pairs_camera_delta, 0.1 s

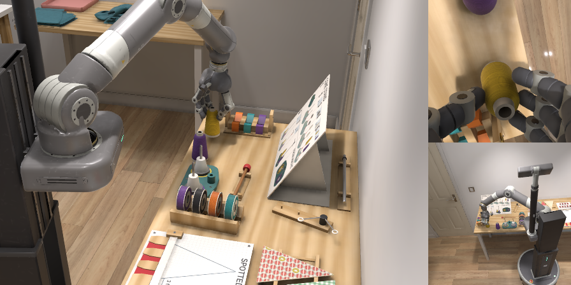R -4 -109 1945, -9 83 55, -84 -36 40, 38, tips 0 -29 175, 30 23 177, 0 32 179, -30 23 177. Base. Camera 1010, 1 -86 -51

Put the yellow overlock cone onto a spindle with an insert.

position x=+0 y=-37 z=-33 rotation rx=-0.1 ry=-0.1 rz=+0.0 grip=-15 thumb thumb_x=+0 thumb_y=+8 thumb_z=-2 index index_x=+0 index_y=-1 index_z=+0 middle middle_x=+0 middle_y=-12 middle_z=-3 ring ring_x=+0 ring_y=+0 ring_z=+0 | base forward=+0 left=+0 turn_left=+0.0
